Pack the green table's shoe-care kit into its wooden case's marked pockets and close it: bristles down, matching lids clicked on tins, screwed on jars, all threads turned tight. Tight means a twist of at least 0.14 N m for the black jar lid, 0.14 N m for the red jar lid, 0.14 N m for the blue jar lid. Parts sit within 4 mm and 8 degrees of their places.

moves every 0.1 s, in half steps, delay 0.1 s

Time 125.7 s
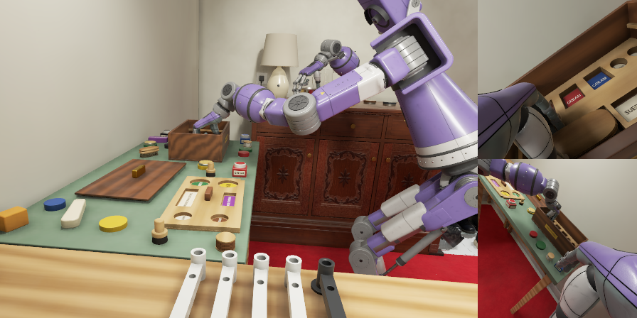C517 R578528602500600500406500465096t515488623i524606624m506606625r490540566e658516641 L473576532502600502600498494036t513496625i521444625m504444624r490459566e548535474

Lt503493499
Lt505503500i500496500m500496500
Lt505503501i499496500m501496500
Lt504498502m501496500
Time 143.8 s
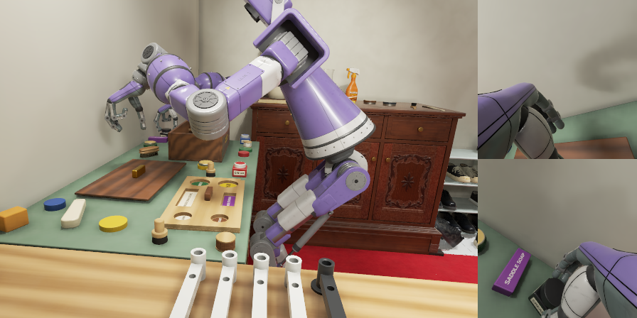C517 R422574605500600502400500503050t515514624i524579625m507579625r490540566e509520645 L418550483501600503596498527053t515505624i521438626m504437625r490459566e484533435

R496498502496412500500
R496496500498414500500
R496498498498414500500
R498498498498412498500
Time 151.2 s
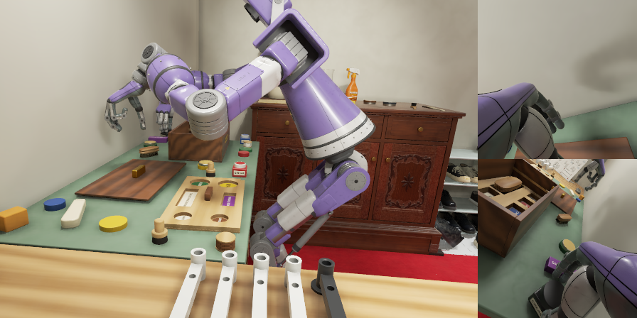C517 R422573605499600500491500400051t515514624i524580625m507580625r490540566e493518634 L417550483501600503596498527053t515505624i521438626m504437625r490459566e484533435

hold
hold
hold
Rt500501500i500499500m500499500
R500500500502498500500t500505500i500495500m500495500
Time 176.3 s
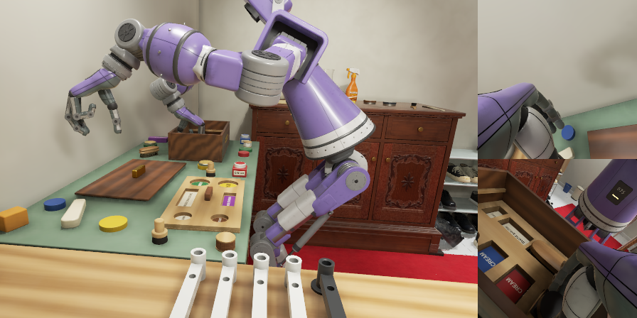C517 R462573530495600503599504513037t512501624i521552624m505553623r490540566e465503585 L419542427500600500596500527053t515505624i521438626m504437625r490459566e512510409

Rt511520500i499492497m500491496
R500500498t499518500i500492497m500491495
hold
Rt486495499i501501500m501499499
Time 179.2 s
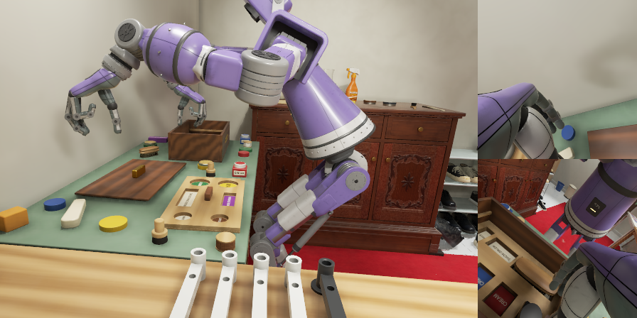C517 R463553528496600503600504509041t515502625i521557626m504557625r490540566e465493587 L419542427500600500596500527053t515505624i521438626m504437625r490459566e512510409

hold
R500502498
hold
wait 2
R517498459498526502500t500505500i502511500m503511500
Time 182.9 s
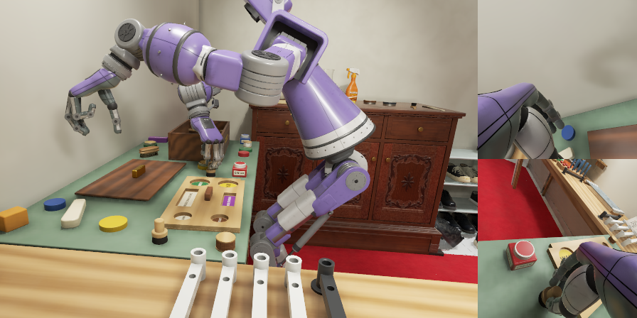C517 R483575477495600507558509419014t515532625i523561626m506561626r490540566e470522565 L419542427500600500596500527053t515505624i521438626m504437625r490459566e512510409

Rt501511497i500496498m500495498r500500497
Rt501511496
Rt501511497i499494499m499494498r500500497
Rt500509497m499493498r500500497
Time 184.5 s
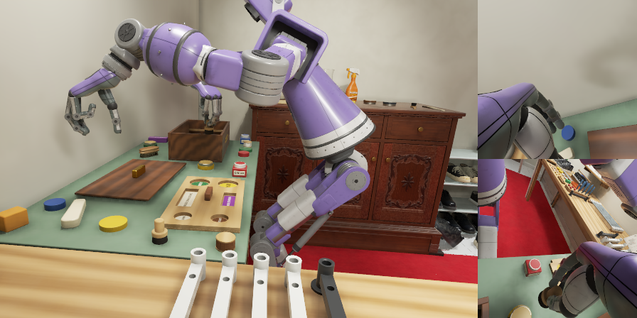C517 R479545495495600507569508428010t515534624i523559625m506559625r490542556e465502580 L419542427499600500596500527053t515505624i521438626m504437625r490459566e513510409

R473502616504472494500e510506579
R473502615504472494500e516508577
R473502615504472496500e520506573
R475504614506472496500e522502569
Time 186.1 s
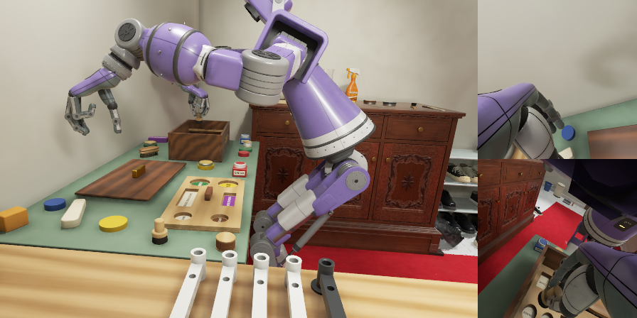C517 R461555582499599514600502492010t515534624i523559625m506559626r490543555e482495628 L419542427499600500596500527053t515505624i521438626m504437625r490459566e513510409

R498556506
R500552502
R500532500
R500512500
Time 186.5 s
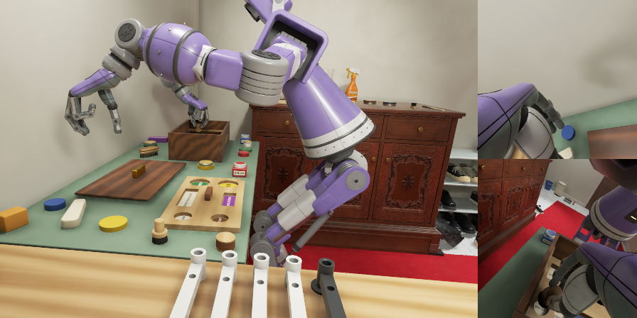C517 R460565583499599514600502492010t515534624i523559625m506559626r490543555e482500627 L419542427500600500596500527053t515505624i521438626m504437625r490459566e513510409

hold
hold
R498504500494498502500
R494508502490498503500
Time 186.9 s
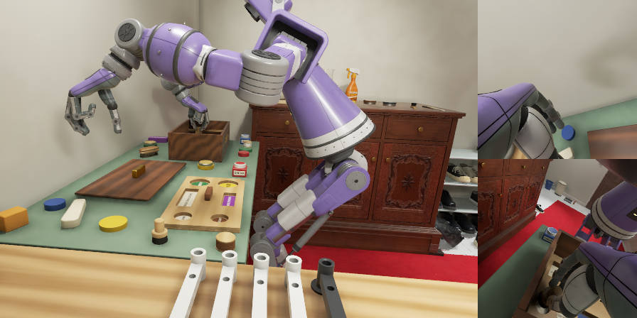C517 R460567583498599513600503492010t515534624i523559625m506559626r490543555e482501627 L419542427500600500596500527053t515505624i521438626m504437625r490459566e513510409

R496510502
R498510500e498500498
R500506498e496496496
R500502496
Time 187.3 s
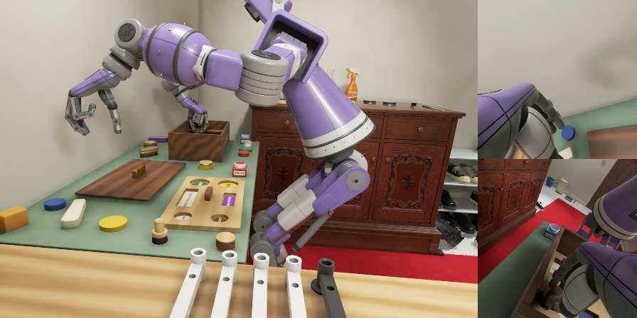C517 R460569583497599510600503492010t515534624i523559625m506559626r490543555e483502628 L419542427500600500596500527053t515505624i521438626m504437625r490459566e513510409

R502500494
hold
R500500496m500494497
R500502498498500500500
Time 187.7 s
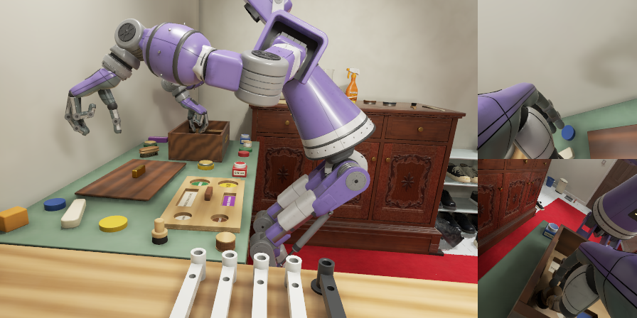C517 R460569582497599510600504493010t515534624i523559625m506559626r490543555e482501627 L419542427500600500596500527053t515505624i521438626m504437625r490459566e512510409

R500504502496500500500
R500504506492500501500
R501504508488500501500
R501502508486500501500
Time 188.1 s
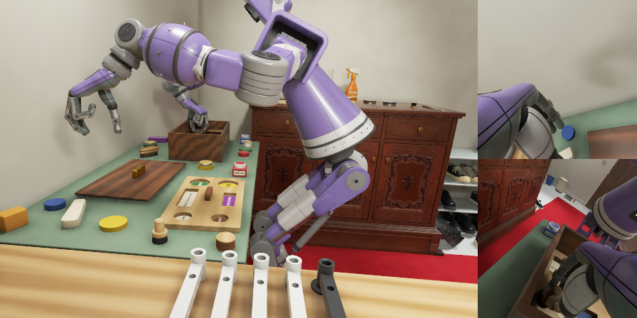C517 R460570583497600506600504492010t515534624i523559625m506559625r490543555e483502628 L419542427500600500596500527053t515505624i521438626m504437625r490459566e512510409

R499500508486500501500
R499500508486500501500
hold
hold
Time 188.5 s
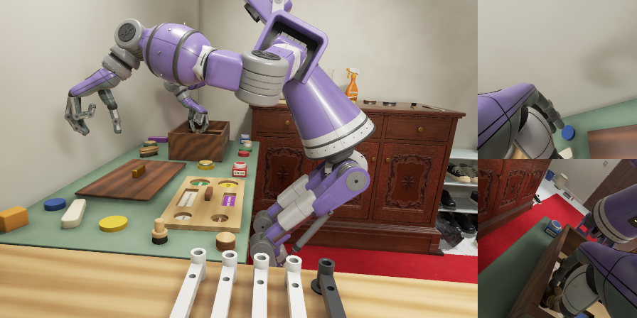C517 R460570584496600496600504492010t515534624i523559625m506559625r490543555e486503632 L419542427500600500596500527053t515505624i521438626m504437625r490459566e512510409

R500500500
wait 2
R500506500
R500512500500500498500
R500516500
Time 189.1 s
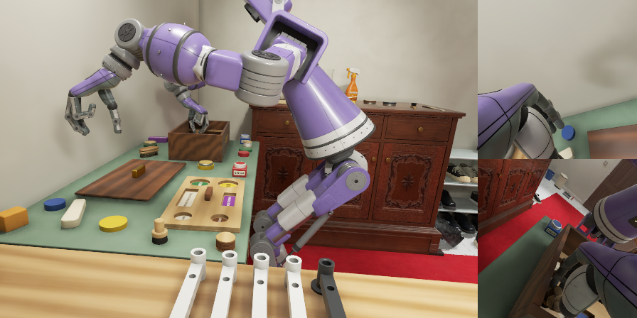C517 R460571584496600496600504492010t515534624i523559625m506559625r490543555e487503632 L419542427500600500596500527053t515505624i521438626m504437625r490459566e512510409

R500514500
R500508500
hold
hold
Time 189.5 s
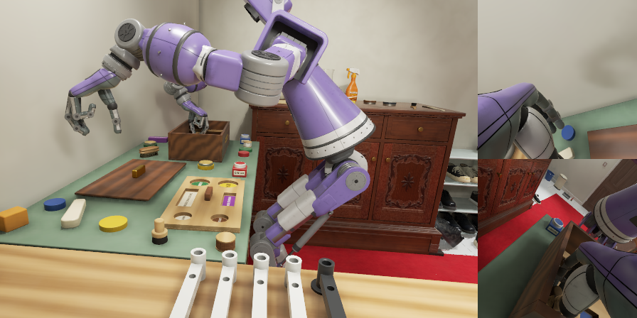C517 R460573584497600496600503492010t515534624i523559625m506559625r490543555e486504632 L419542427500600500596500527053t515505624i521438626m504437625r490459566e512510409

R500500500500498500500t500507498i500496499m500495498 L498516480502500500500t500495501i503488500m502489501
Rt500502499i500499499m500498499 L498532456504500500500t500490501
Rt500499500i500501500m500501500 L499546436508500501500t500487500m502492500
Rt500499500i500502500m500502500 L496552426508502503500t500489500
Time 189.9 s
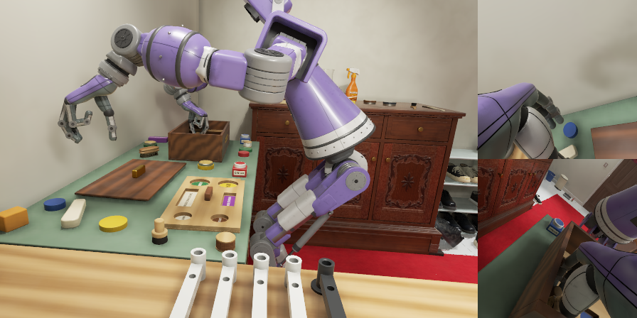C517 R460573584497600496600503493012t515533624i524559625m506559625r490543555e486504632 L419546422500600502596500527056t515499625i523428626m506428626r490459566e514509408

R500498500500502500500t500499500i500502500m500502500 L496556420508502503500t500490500
R500492500t500498500i500503500m500502500 L496554424508502501500t500488500
R500470500t500495500i500505500m500506500r500499502 L497544436506500502500t500496500i500502500m500501500
R500442500t500494500r500499505e505466510 L498534454504500502500t500492499i500505499m500504499r500500498
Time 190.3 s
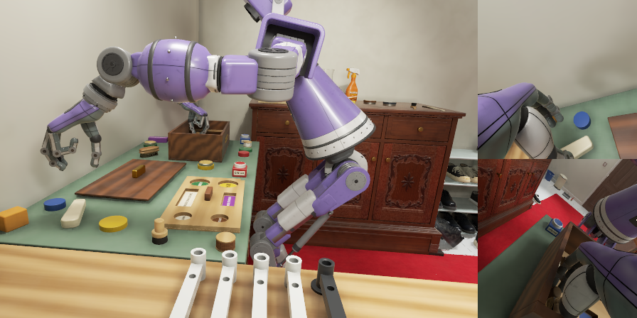C517 R460572584497600496600503492016t515531624i524563625m506562625r490543556e486504632 L418558406499600509597499525043t515485625i524426626m507427625r490459566e517509407

R502416504t500496500i500503500r500498507 L500518474t500496500i500500499m500499500r500501500
R507408511500504500500r500498506 L499506492t500494499i500501499m500501499
R514422523500526500500r500499505 Lt500499500i500497500m500497500r500500501
R521446536502552498500i500501501
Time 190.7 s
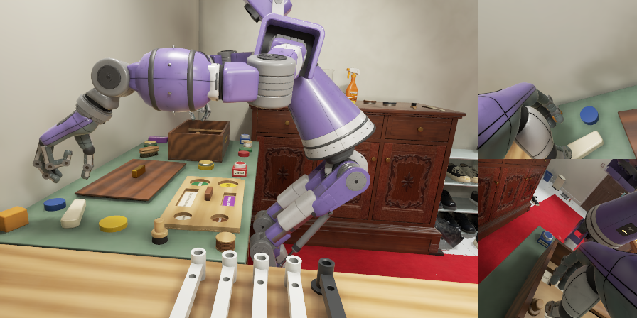C517 R460555586496600496599504489025t515526624i524566625m506567625r490540563e488497635 L418561402498599510597499525036t516479624i524429625m507428625r490460566e517511408

R526464548502570496500r500500502e575484558 Li500498501m500498501
R530476554502576496500e587488559
R533480556502576496500e599494558
R535480557500576496500e604498552
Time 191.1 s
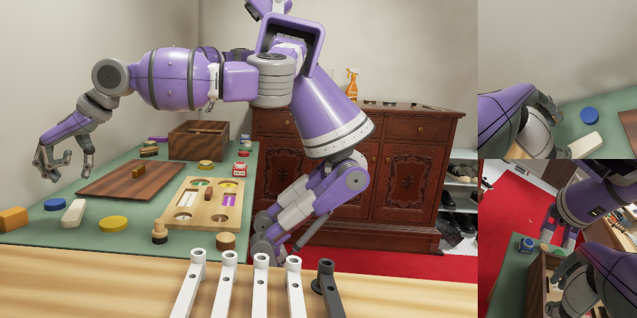C517 R467547597497600499578502437026t515526624i524567626m506567625r490540566e508493649 L418561402498599510597499525038t515480624i524426626m507426625r490460566e517511408

R533478558500576496500
R531480556500574496500
R526484546500560496500
R519488535500546498500
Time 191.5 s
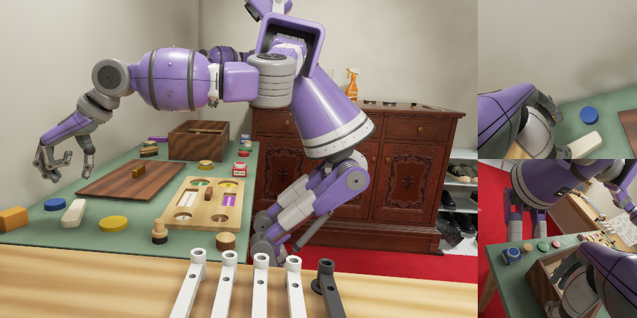C517 R473543607499600500541501409026t515526624i524567626m506567625r490540566e525493655 L418561402498599510597499525038t515480624i524426626m507426625r490460566e517511408

R510494519500524498500
hold
hold
R500500498500500500500
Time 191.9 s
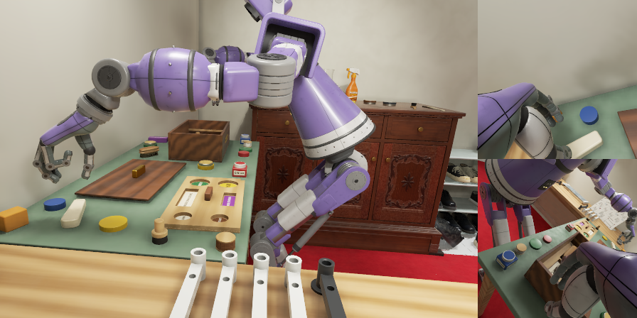C517 R475542611500600500527500404026t515526624i524567626m506567625r490540566e534494656 L418561402498599510597499526038t515480624i524426626m507426625r490460566e517511408

hold
hold
L500526498500500502500
L500554498
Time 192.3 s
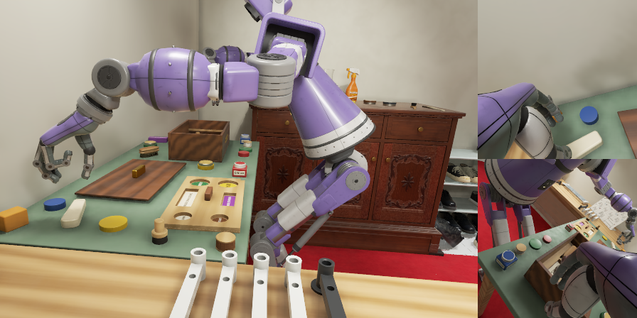C517 R475542611500600500526500404026t515526624i524567626m506567625r490540566e534494656 L418562402497599510597500526038t515480624i524426626m507426625r490460566e517512408

L500568498
L498564498
L498556500
L500548500
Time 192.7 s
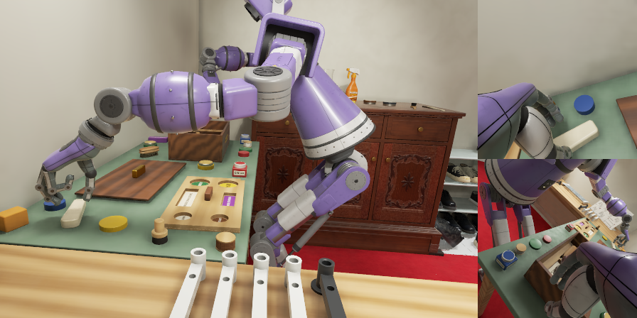C517 R475542611500600500526500404026t515526624i524567626m506567625r490540566e534494656 L417575401497599510597500525038t515480624i524426626m507426625r490460566e516518410

L500530500
hold
hold
hold
Lt500495500i500506500m500505500
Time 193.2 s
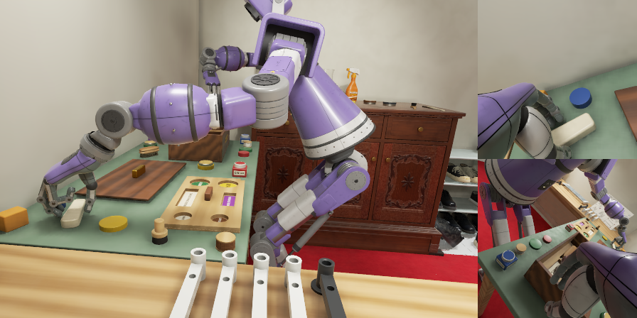C517 R475542611500600500526500404026t515526624i524567626m506567625r490540566e534494656 L417580401497599510597500525038t515480624i524426626m507426625r490460566e516522411

hold
Li500506500m500505500
Lt499496500i500506500m500505500
Li500506500m500505500
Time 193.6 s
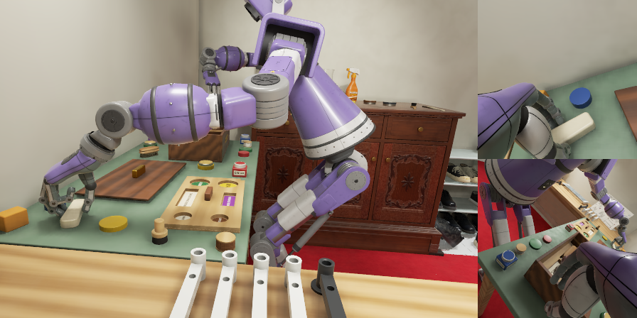C517 R475542611500600500526500404026t515526624i524567626m506567625r490540566e534494656 L417580401497599510597500526027t515475624i524433626m507432626r490460566e516521411

Lt500501500i500501500m500506500
Lt501496499i499503499m500501499
Lt501490498i499504498m499502498r500500498
Lt501485497i499507498m499504498r500500497
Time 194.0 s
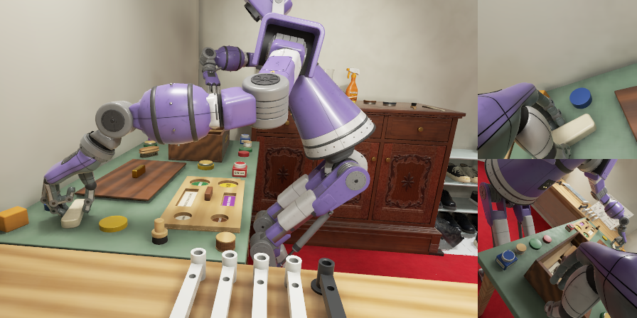C517 R475542611500600500526500404026t515526624i524567626m506567625r490540566e534494656 L417580401497599510597500526026t515476624i524435626m507434626r490460566e516521411

Lt501486497
Li499508498m500506498r500500497
L500494500r500500497
L502468500
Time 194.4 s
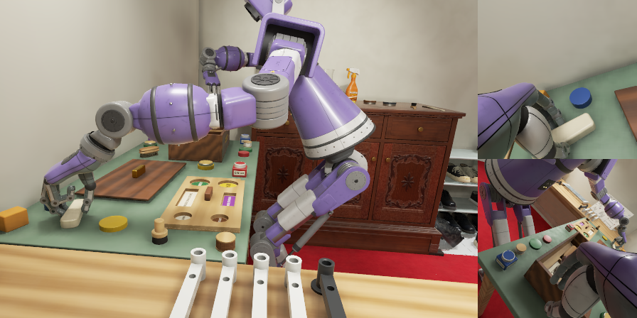C517 R475542611500600500526500404026t515526624i524567626m506567625r490540566e534494656 L417580401497599510597500526024t515474624i524435626m506434625r490460562e516521411

L506442502500502502500r500500497e513454481
L521436506500504502500e524428474
L533446513498508502500r500499497e530380472
L536452521498512502500e511328481
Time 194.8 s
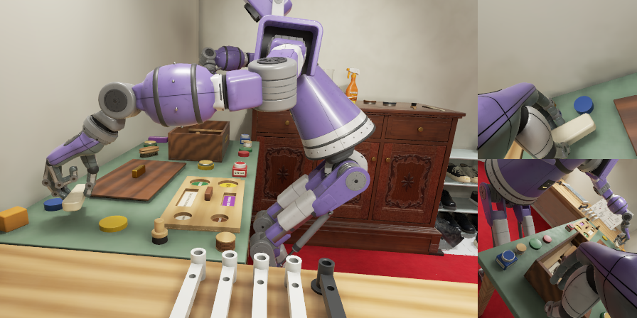C517 R475542611500600500527500404026t515526624i524567626m506567625r490540566e534494656 L421568403496600509597502523024t515474624i524435626m506434625r490459558e520506406

L544464529498514504500e498322500
L561482531496516504500r500499499
L577492530494518506500
L587498535494520506500e535420517
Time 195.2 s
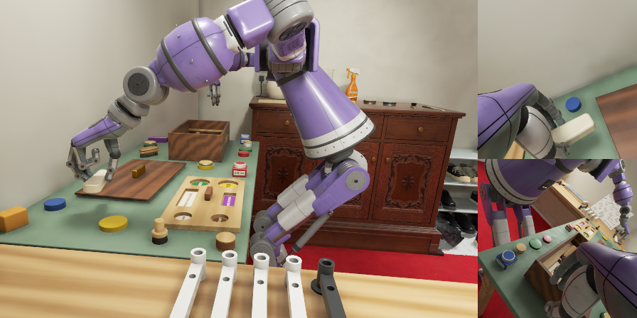C517 R475542611500600500526500404026t515526624i524567626m506567625r490540566e534494656 L431563408494600507599505513024t515474624i524435626m506434625r490458557e520480407

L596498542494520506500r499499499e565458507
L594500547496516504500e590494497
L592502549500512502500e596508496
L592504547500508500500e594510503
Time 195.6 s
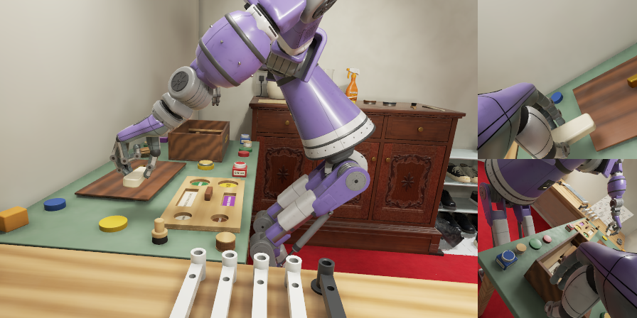C517 R475542611500600500526500404026t515526624i524567626m506567625r490540566e534494656 L450563416490599504600510500024t515474624i524435626m506434625r489457556e533470409

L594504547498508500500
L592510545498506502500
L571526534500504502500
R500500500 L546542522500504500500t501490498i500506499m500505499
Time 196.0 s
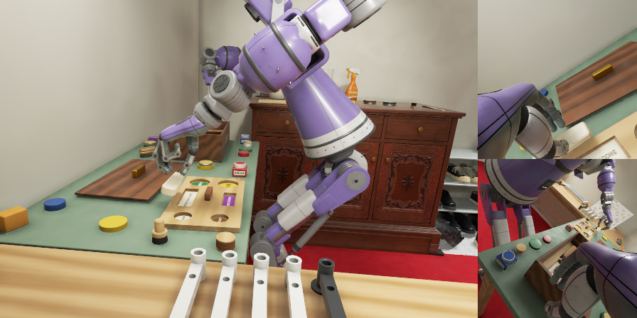C517 R475542611500600500526500404026t515526624i524567626m506567625r490540566e534494656 L469564425489599504599512496011t516466623i523441624m506438624r489457556e554472410

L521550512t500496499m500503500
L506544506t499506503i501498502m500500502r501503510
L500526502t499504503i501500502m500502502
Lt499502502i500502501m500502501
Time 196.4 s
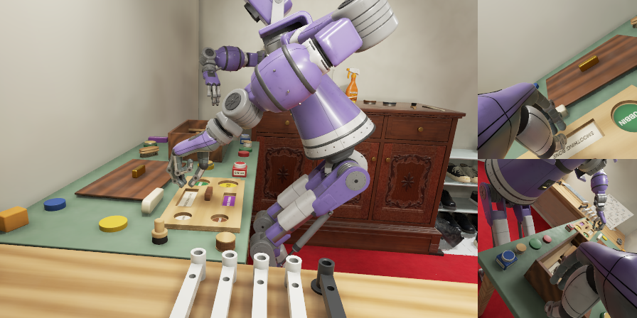C517 R475542611500600500526500404026t515526624i524567626m506567625r490540566e534494656 L473573427489599504599511494008t516464623i524442625m506440625r490459561e560482410

L500500500t500496500i500505500m500505500
Lt500495500i500506500m500505500
L500498500t500502500i500499500m500497500
L500480500t500509500i500488500m500490500
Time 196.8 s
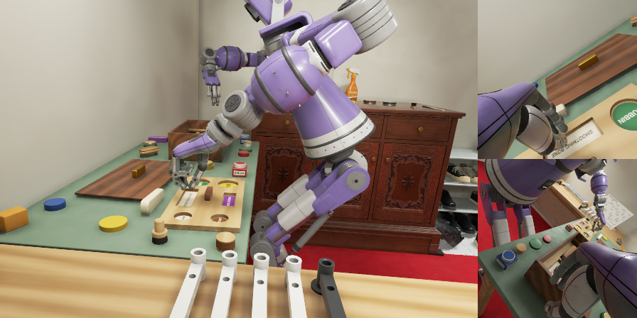C517 R475542611500600500526500404026t515526624i524567626m506567625r490540566e534494656 L473573427489599504599511494001t515462624i524447626m506445625r490460566e560483409

L500458500t500515500i500484500m500484500
L500438500t500515500i500482500m500485500
L500428500
L500432500
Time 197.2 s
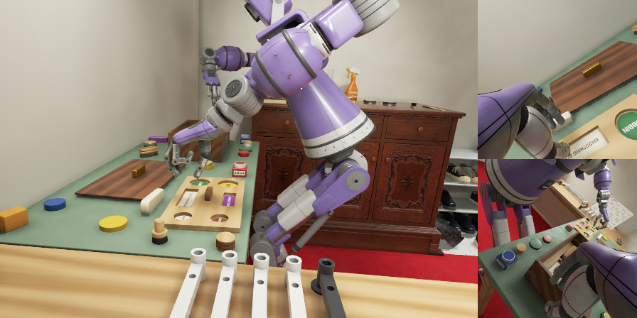C517 R475542611500600500526500404026t515526624i524567626m506567625r490540566e534494656 L473564427489599504599511494033t515477624i524429626m506428625r490460566e560475411

L500448500
L498472500
hold
L500500500
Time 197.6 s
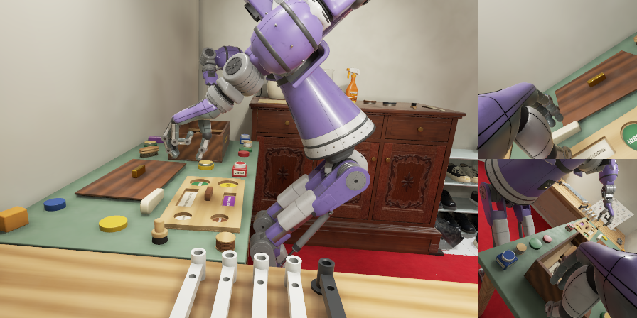C517 R475542611500600500526500404026t515526624i524567626m506567625r490540566e534494656 L473555427489599504599511494039t515480624i524426626m506426625r490460566e558461416

hold
L498502498t500498500i500503500m500502500
L479510490500500496500i500502500m500501500
L456520477497502492500t500493499i500504499m500503499r500500499
L437528467495504490500t500497500i500503500m500503500r500500501
